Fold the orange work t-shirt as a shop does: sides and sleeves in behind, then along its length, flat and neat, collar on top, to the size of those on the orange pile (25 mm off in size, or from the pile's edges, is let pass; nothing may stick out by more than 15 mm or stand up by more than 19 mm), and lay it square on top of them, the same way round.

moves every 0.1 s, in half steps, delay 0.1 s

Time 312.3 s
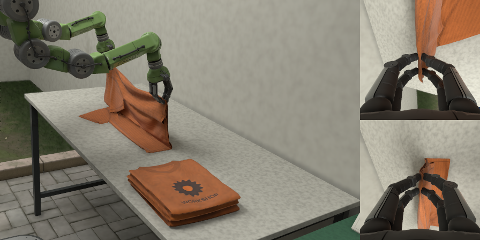C519 R494632688526595516418531451000t518496647i518513647m482508648r482492648e414589638 L421632815527595516418531452000t519507647i518491647m482492647r482509647e357578744

R507496501501500496500 L507494504503500497500
R511494502 L512490508504500496500
R516494506503500494500 L519488509505500494500
R519492509505500494500 L523488510505500491500
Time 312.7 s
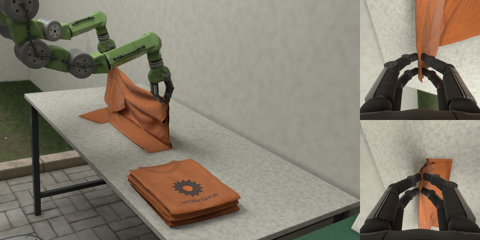C519 R497632689528594516419533452000t518496647i518513647m482508648r482492648e415589638 L423630817529594517419534452000t519507647i518491647m482492647r482509647e359578745

R519492509507500493500 L525488512505500491500
R520490508504500493500 L523484513505500491500
R517492508504500493500 L520488508504500493500
R513492506 L516490506503500494500
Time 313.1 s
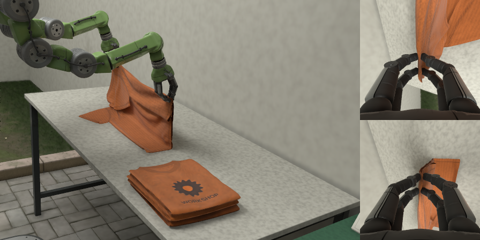C519 R501630692533592519420538453000t518496647i518512647m482508648r482492648e417588639 L429628820534592520421540453000t519507647i518490647m482492647r482509647e360576746

R507494501503500497500 L510494504503500497500
R506496500503500497500 L506494503503500497500
R501498499 L501496499
hold
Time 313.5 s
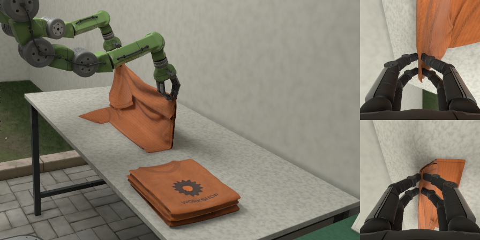C519 R503630693535591521421541454000t518496647i518512647m482508648r482492648e417588639 L431628821536591521422542454000t519507647i518490647m482492647r482509647e361576747

hold
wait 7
L496496496
L496494496
R498496496 L493490496
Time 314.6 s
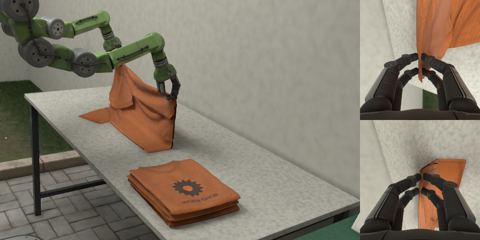C519 R503630693535591521421541454000t518496647i518512647m482508648r482492648e417588639 L431628821536591521422542454000t519507647i518490647m482492647r482509647e361576746

L491484495499500501500
R498494493 L487480494
R498494493 L487478494
R498494493 L490476493
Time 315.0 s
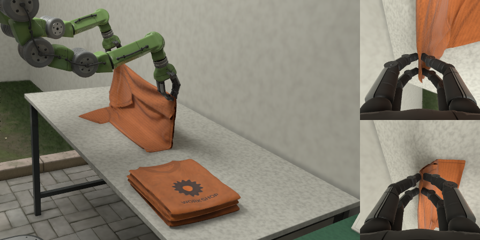C519 R503629693535591521421541454000t518496647i518512647m482508648r482492648e417588639 L429625821536591521422541454000t519507647i518490647m482492647r482509647e360575746

R497492494 L493474496
R496490496 L497470497
R497490497 L500472497
R497490497e503494503 L501476499501500499500e506498505
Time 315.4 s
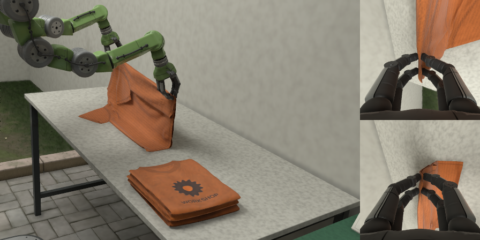C519 R503628692535591521421541454000t518496647i518512647m482508648r482492648e417588639 L428620820536591521422541454000t519507647i518490647m482492647r482509647e360573746

R498492496e503490503 L503484500503500497500
R497496494 L509498502
R498494496 L513508506501500499500
L513516506501500499500
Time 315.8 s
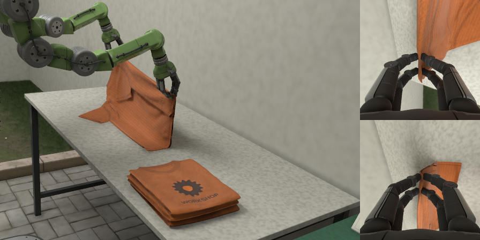C519 R503627692535591521421541454000t518496647i518512647m482508648r482492648e417587639 L430618821537590522422543454000t519507647i518490647m482492647r482509647e361573747

L513516506503500497500
L510518504503500497500
L509518502
L506514500501500499500
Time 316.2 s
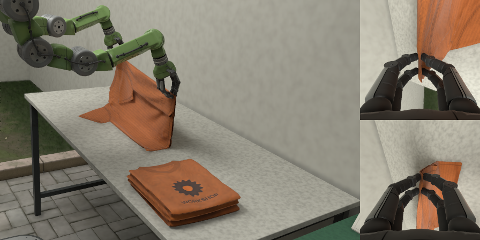C519 R503627692535591521421541454000t518496647i518512647m482508648r482492648e417587639 L433622823538590523423544454000t519507647i518490647m482492647r482509646e362574748

L503510500
L499506499501500499500
L499502499
L499500499501500499500
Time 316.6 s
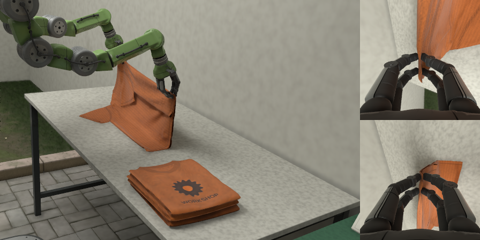C519 R503626692535591521421541454000t518496647i518512647m482508648r482492648e417587639 L434625824539589523423545455000t519507647i518490647m482492647r482509646e362574748

hold
hold
L498496496
hold
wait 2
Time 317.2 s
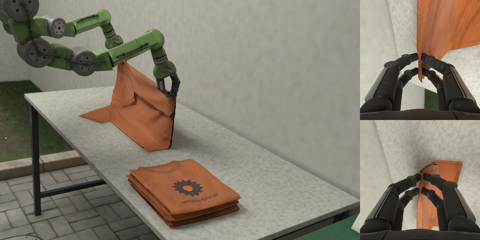C519 R503626692535591521421541454000t518496647i518512647m482508648r482492648e417587639 L434625824539589523423545455000t519507647i518490647m482492647r482509647e362575748

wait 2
R497500497 L496498496
R496502496 L494500495
R493504493 L491504492
R491506492500500500500 L487506491499500501500
R488510492499500501500 L484510488497500503500
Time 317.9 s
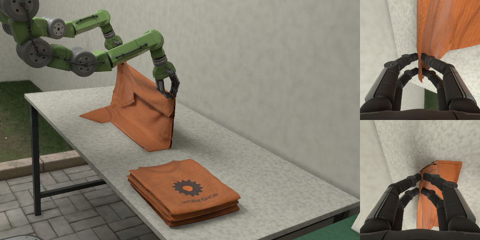C519 R502627692535591521421541454000t518496647i518512647m482508648r482492648e416587638 L433626823539589523423545455000t519507647i518490647m482492647r482509647e361576747

R485514489 L480512487
R482516487499500501500 L477518484499500504500
R481520485499500501500 L472520483497500506500
R477524484497500503500 L469524480497500506500
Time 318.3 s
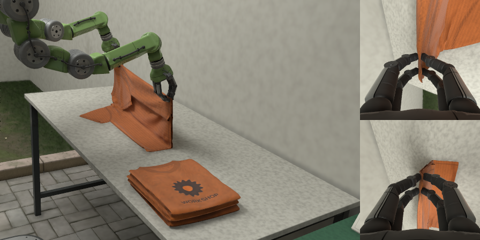C519 R498631690534592520421539453000t518496647i518512647m482508648r482492648e413590637 L428630820536591521422542454000t519507647i518490647m482492647r482509647e359579745

R472528483497500506500 L466526478497500506500
R471530482497500506500 L463530475496500507500
R469532480497500506500 L462530476495500506500
R468534479 L462534476496500504500
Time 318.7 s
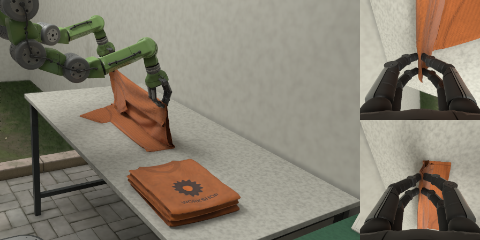C519 R493638686530594518419535453000t518496647i518513647m482508648r482492648e409594634 L421637816532593519420537453000t519507647i518491647m482492647r482509647e355584742

R466534478497500503500 L462532476499500504500
R466534478497500503500 L462534476497500506500
R465532479499500504500 L462532476497500506500
R465534479499500504500 L462536476496500504500
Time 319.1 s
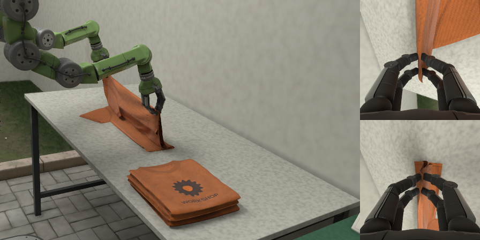C519 R486645682528595517419532452000t518496647i518513647m482508648r482492648e403598631 L413644811529594517419533452000t519507647i518491647m482492647r482509647e350589737

R466534478497500503500 L464536478497500503500
R465536476497500503500 L464534478499500504500
R465534476 L464534478499500504500
R464536478499500504500 L464534478497500503500
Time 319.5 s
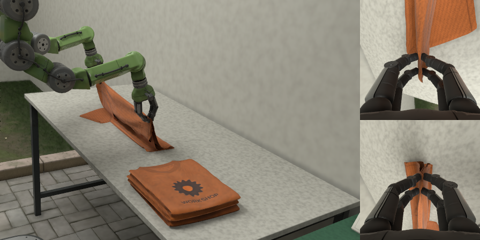C519 R478653678526595515418530451000t518496647i518513647m482508648r482492647e397602627 L405652807526595516418530452000t519507647i518491647m482492647r482509647e346593733

R465536479 L465536476497500503500
R466536478 L465536476
R466536478499500501500 L464536478500500503500
R465536479 L464536478500500503500
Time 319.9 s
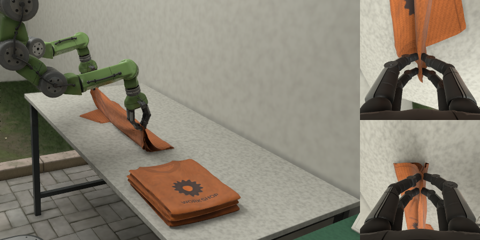C519 R471661674524596514417528451000t518496647i518513647m482508648r482492647e391605623 L398660802524596514417528451000t519507647i518491647m482492647r482509647e341598728

R465536479499500501500 L464536478
R465536479 L464536478499500501500
R468536479499500501500 L465536476499500501500
R467538480 L465538476499500501500
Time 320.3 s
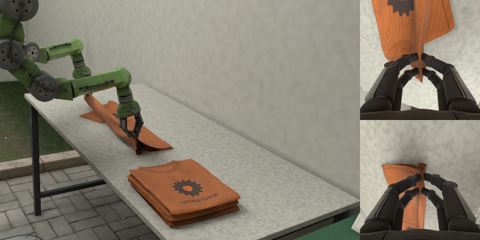C519 R464669670523596513417527451000t518496647i518513647m482508648r482492647e385608619 L391668798523596514417527451000t519507647i518491647m482492647r482509647e337601723

R467536480 L466538478
R469536480 L467536480
R471536482 L467534480
R472532483 L471532482
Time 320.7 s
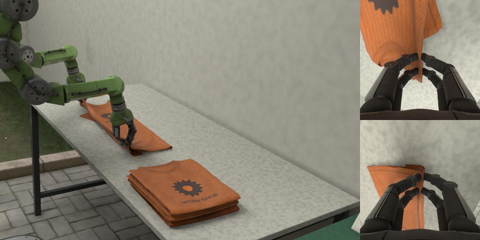C519 R458677666523596513417526451000t518496647i518513647m482508648r482492647e379610615 L384676794523596513417526451000t519507647i518491647m482492647r482509647e333605718

R474528484 L477530484
R478524485 L481524488
R484522488 L481520488
R487516491 L485516489
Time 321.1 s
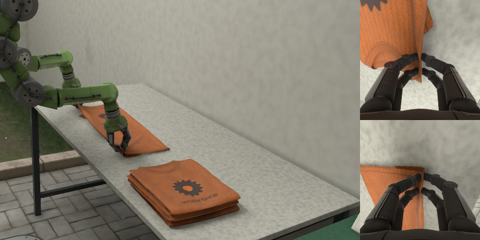C519 R453682663523596513417526451000t518496647i518513647m482508648r482492647e375612613 L379682791523596513417526451000t519507647i518491647m482492647r482509647e331607715

R488514492 L488512492
R491510495 L493508496
R494506495 L496504496
hold
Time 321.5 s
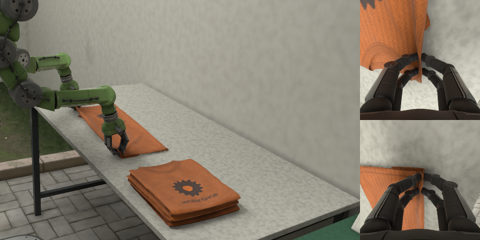C519 R452684662523596513417526451000t518496647i518513647m482508648r482492647e374612612 L378684790523596513417526451000t519507647i518491647m482492647r482509647e330607714

hold
L499498499
hold
hold
hold
L499500499
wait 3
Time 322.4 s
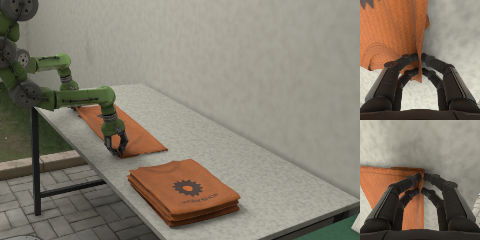C519 R452684662523596513417526451000t518496647i518513647m482508648r482492647e374612612 L378684790523596513417526451000t519507647i518491647m482492647r482509647e330607714

hold
R497498497 L497498497
R496498496 L493498496
R490500493 L488498492
R487500491 L484498491
R483498490 L483498490
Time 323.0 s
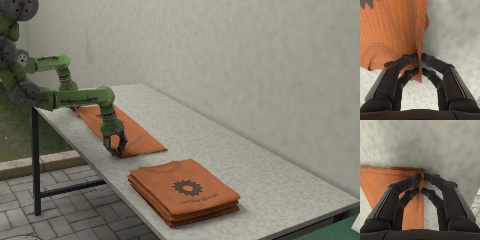C519 R450684661523596513417526451000t518496647i518513647m482508648r482492647e372612611 L376684789523597513417526451000t519507647i518491647m482492647r482509647e329608713

R484498491 L481498488
R488500492 L485500489
R493500493 L491500495
L497498497
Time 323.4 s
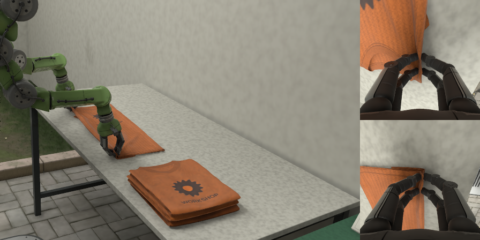C519 R448684660523596513417526451000t518496647i518513647m482508648r482492647e370612609 L373684787523596513417526451000t519507647i518491647m482492647r482509647e328608710

L499498499
hold
hold
R500496500 L500496500
R503494500 L503492500
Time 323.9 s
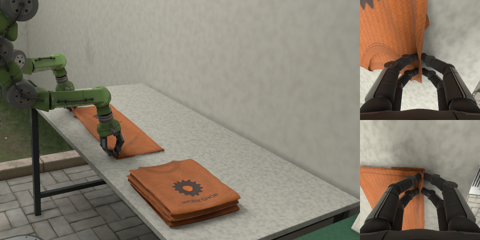C519 R448684660523596513417526451000t518496647i518513647m482508648r482492647e370612609 L373684787523596513417526451000t519507647i518491647m482492647r482509647e328608710

R507490504 L507488504
R512486505 L512484505
R515478508 L516478509
R519474509 L520472510e509498514
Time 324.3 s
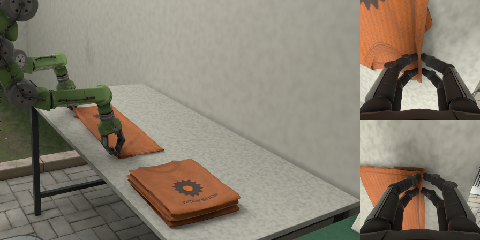C519 R449682661523596513417526451000t518496647i518513647m482508648r482492647e372612611 L375682789523596513417526451000t519507647i518491647m482492647r482509647e329607712

R523468513 L525466514e514496518
R526464516 L529462516e515492522
R531456517 L533456520
R535452518 L538452521
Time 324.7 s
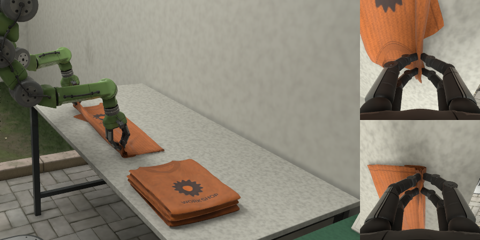C519 R455675664523596513417526451000t518496647i518513647m482508648r482492647e377610614 L381675792523596513417526451000t519507647i518491647m482492647r482509647e332605716

R536450520 L539448522
R541448521501500499500 L539446522501500499500
R539450519503500497500 L539446525503500497500
R539448519 L541446524501500496500
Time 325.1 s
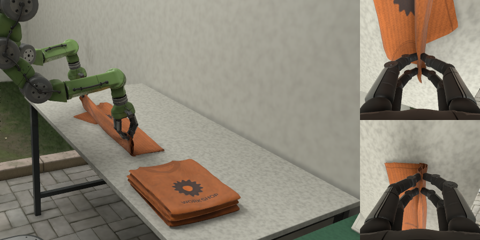C519 R462666668523596514417527451000t518496647i518513647m482508648r482492647e382609618 L388666796523596514417527451000t519507647i518491647m482492647r482509647e335602721

R536448520503502497500 L541446524501500496500
R538446521504502496500 L541446524503500494500
R538448521503500494500 L541446524
R538448521 L541446524504500496500
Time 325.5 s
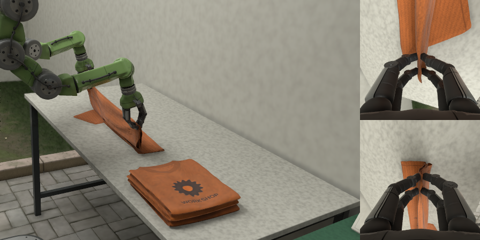C519 R471654674526595516418530452000t518496647i518513647m482508648r482492647e391605623 L398653803526595515418530452000t519507647i518491647m482492647r482509647e342596728

R538448521503500497500 L544444523504500496500
R538448521504500496500 L542448522503500494500
R538448521503500494500 L541446524503500494500
R538448521501500496500 L539446522503500494500
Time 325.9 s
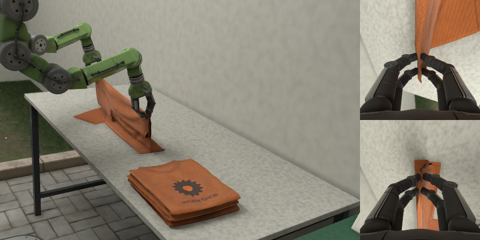C519 R479644678528594517419533452000t518496647i518513647m482508648r482492648e399600628 L407643808529594517419534452000t519507647i518491647m482492647r482509647e347590734

R536448520503500497500 L539446522504500496500
R533450517503500497500 L538450521504500496500
R529452516503500497500 L535454518
R523454513501500496500 L531458517501500496500
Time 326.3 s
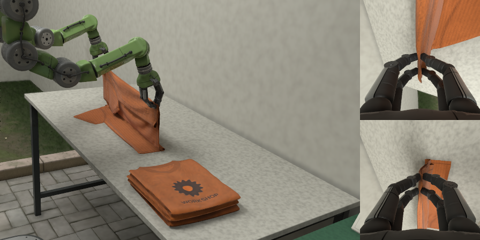C519 R487633683530594518419535453000t518496647i518513647m482508648r482492648e406595632 L416632813532593519420537453000t519507647i518491647m482492647r482509647e352584739

R520460510 L525464514
R517464508501500499500 L520470510
R512470505 L516474506501500499500
R509476502501500499500 L512478505
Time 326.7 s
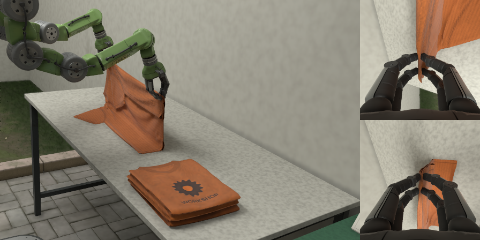C519 R492626686532593519420537453000t518496647i518512647m482508648r482492648e410591635 L422626816533592519420538453000t519507647i518490647m482492647r482509647e356579743

R506484500 L506484503
R503490500 L503490500501500499500
R500496497 L500496497
R496500496 L496500496
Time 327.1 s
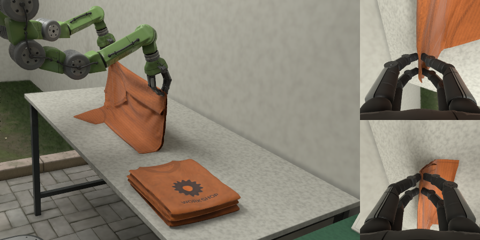C519 R493623687532593519420537453000t518496647i518512647m482508648r482492648e411590635 L423623817534592520421539453000t519507647i518490647m482492647r482509647e356578743

R491504492 L491502495
R487508491 L488504492
R482514487 L485508489
R478518485 L482510487
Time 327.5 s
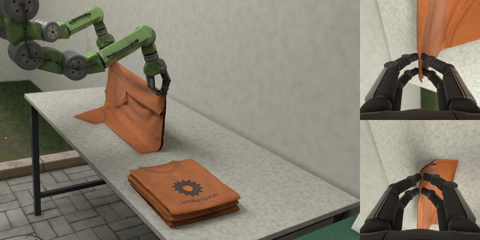C519 R491624685532593519420537453000t518496647i518512647m482508648r482492648e408592634 L422625817534592520421539453000t519507647i518490647m482492647r482509647e355580742

R475520483499500501500 L478516485500500503500
R472522483 L475518483
R469526480500500503500 L469522480499500501500
R468532479500500503500 L465528479497500503500
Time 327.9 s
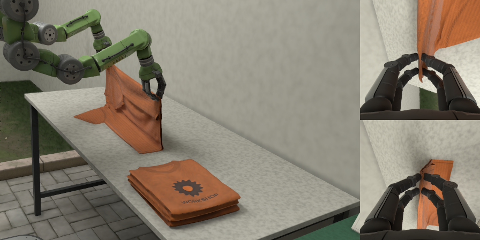C519 R486629682531593518420537453000t518496647i518512647m482508648r482492648e403595631 L417628814533592520420538453000t519507647i518490647m482492647r482509647e352584739

R466534478497500503500 L462530476497500506500
R465534479497500503500 L461532475497500506500
R465534479499500504500 L458536475497500506500
R465536476499500504500 L458536475496500504500
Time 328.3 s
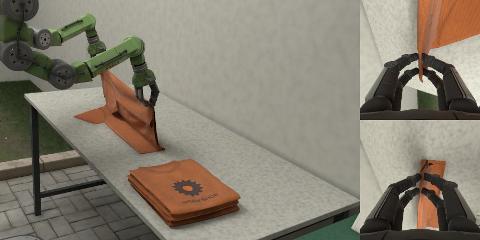C519 R479636678529594517419534452000t518496647i518513647m482508648r482492648e397599627 L409635809530594518419535452000t519507647i518491647m482492647r482509647e347588734

R465536476497500503500 L459536474496500504500
R464536478496500504500 L461536475499500504500
R464536478497500506500 L461536475499500504500
R464536478499500504500e472510483 L461538475497500506500
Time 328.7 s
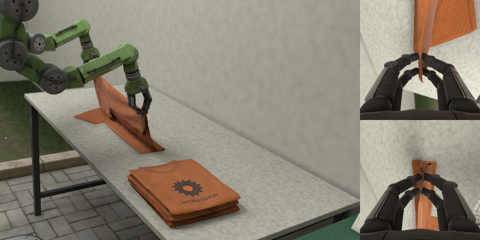C519 R472644674527595516418531451000t518496647i518513647m482508648r482492648e391603623 L401643804527595516418531452000t519507647i518491647m482492647r482509647e342593729

R462538476499500504500e469506480 L462536476e482524481
R462538476497500503500 L462538476497500503500e481526480
R463538475497500503500 L461538475497500503500
R464536478 L459536476499500504500
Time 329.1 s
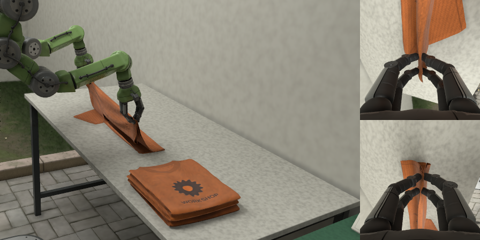C519 R464652669524596514417528451000t518496647i518513647m482508648r482492647e384605619 L393652799524596514417528451000t519507647i518491647m482492647r482509647e338598724

R464538478500502503500 L461538478
R465538476 L462540476499500501500
R465538476499500501500 L462538476
R462538476 L461538475
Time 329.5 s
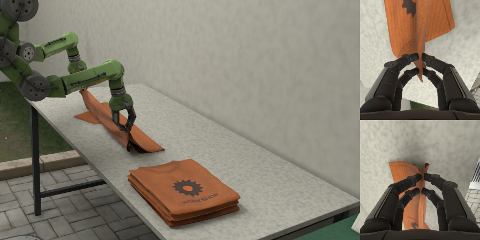C519 R458659666523596514417527451000t518496647i518513647m482508648r482492647e379607615 L386659795523596513417526451000t519507647i518491647m482492647r482509647e334601719

R464538478 L462538476
R464540478 L462540476
R464540480 L462540476
R465540479 L463540475
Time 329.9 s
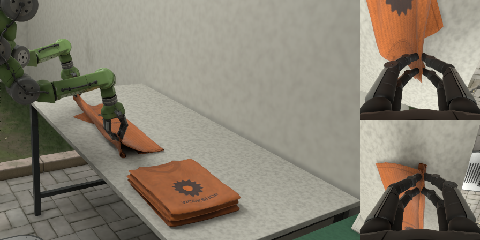C519 R449669661522597513417526451000t518496647i518513647m482508648r482492647e370609609 L377669790523597513417526451000t519507647i518491647m482492647r482509647e329605712

R467538480 L465538476
R467538480 L468536479
R472534483 L472534483
R475530486 L474532484
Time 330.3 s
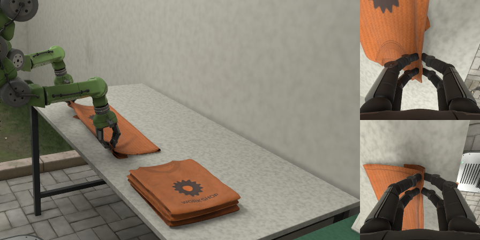C519 R443676657522597513417526451000t518496647i518513647m482508648r482492647e365610606 L371676786523596513417526451000t519507647i518491647m482492647r482509647e326607708

R480526487 L477526487
R481524488 L481522488
R485518489 L484518491
R488514492 L488514492
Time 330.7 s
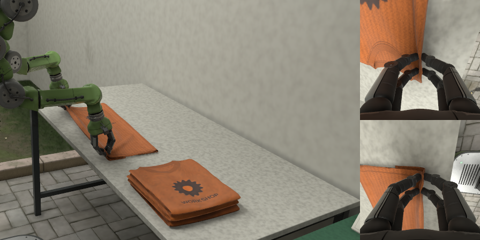C519 R438683655522597513417526451000t518496647i518513647m482508648r482492647e361611603 L366682783523597513417526451000t519507647i518491647m482492647r482509647e324609704

R493510493 L493510493
R496506496 L496506496
R497502497
hold
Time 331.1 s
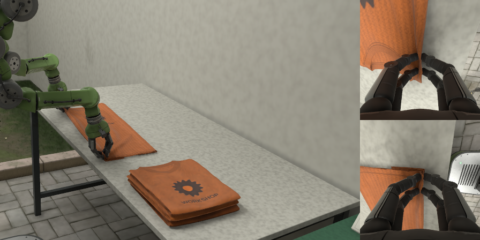C519 R437685654522597513417526451000t518496647i518513647m482508648r482492647e360611603 L365685782523597513417526451000t519507647i518491647m482492647r482509647e324609703

L499498499
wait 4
R500500500
hold
hold
